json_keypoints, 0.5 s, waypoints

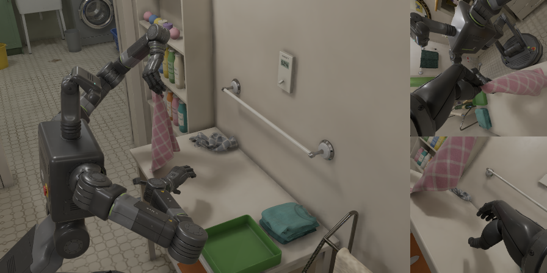R 424 -32 832, 47 32 -82, 67 47 57, 61, tips 15 9 124, 21 84 125, 4 84 125, -13 85 122, -28 86 109. L 434 176 1148, 26 -36 -90, 91 39 12, 0, tips 12 -51 122, 23 -52 126, 4 -54 127, -13 -47 122, -28 -49 109. Base. Camera -72 -1310 1841, 37 78 -50, 90 -44 -2
{"right": {"points": [367.8, -70.6, 930.7, 396.9, -50.9, 809.0, 451.3, -12.9, 854.9], "thumb": [15.3, 8.7, 124.1], "index": [21.4, 84.2, 124.9], "middle": [4.2, 84.5, 125.0], "ring": [-12.5, 84.7, 121.7], "little": [-28.0, 86.3, 108.7]}, "left": {"points": [402.6, 218.6, 1255.9, 443.5, 179.8, 1149.5, 425.2, 172.0, 1147.2], "thumb": [11.9, -50.6, 122.0], "index": [22.9, -52.1, 126.2], "middle": [4.1, -54.1, 127.1], "ring": [-12.6, -46.7, 122.0], "little": [-27.9, -48.9, 109.4]}, "base": [0.0, 0.0, 0.000]}

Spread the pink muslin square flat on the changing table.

{"right": {"points": [367.8, -70.0, 930.1, 396.6, -50.6, 808.2, 451.5, -12.2, 854.5], "thumb": [14.4, 8.2, 123.7], "index": [21.4, 84.8, 125.1], "middle": [4.0, 83.8, 125.2], "ring": [-12.8, 84.4, 121.4], "little": [-27.9, 86.4, 108.7]}, "left": {"points": [400.8, 191.8, 1246.0, 441.7, 152.3, 1139.8, 423.0, 145.7, 1136.9], "thumb": [18.7, -74.0, 109.3], "index": [18.8, -32.3, 117.1], "middle": [5.0, -42.2, 120.8], "ring": [-12.6, -46.6, 122.0], "little": [-27.8, -48.8, 109.4]}, "base": [0.1, 0.2, 0.000]}
